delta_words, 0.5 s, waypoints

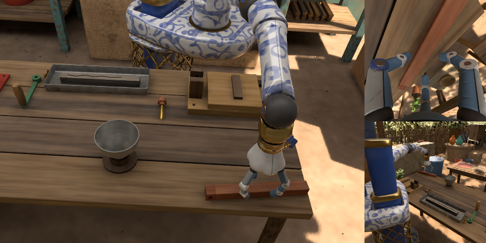R 235 735 499, 1 100 -9, 9 -9 -99, 65, tips 0 -41 146, 35 20 146, -35 20 147. Base. Camera 1543, 3 71 70, 100 -5 0

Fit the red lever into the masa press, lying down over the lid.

R down 28t500500500i499500500m500500500 B500500500
